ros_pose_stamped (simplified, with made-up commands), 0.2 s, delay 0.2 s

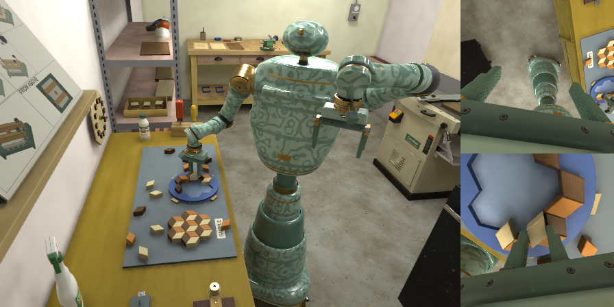R 215 -396 75, 0 0 -100, 2 -100 0, 29. L 481 200 502, 0 0 -100, 0 -100 0, 110. Base. Camera 1299 205 935, -80 -31 -52, -39 92 4
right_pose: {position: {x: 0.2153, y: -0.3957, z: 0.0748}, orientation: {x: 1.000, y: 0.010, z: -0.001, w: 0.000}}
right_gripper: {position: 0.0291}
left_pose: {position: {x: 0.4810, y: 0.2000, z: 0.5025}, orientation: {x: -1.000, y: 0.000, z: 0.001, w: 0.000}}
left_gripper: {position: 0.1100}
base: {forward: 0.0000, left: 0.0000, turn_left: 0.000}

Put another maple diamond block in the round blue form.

right_pose: {position: {x: 0.2116, y: -0.3987, z: 0.0633}, orientation: {x: 1.000, y: 0.010, z: -0.001, w: 0.001}}
right_gripper: {position: 0.0212}
left_pose: {position: {x: 0.4809, y: 0.2000, z: 0.5025}, orientation: {x: -1.000, y: 0.000, z: 0.001, w: 0.000}}
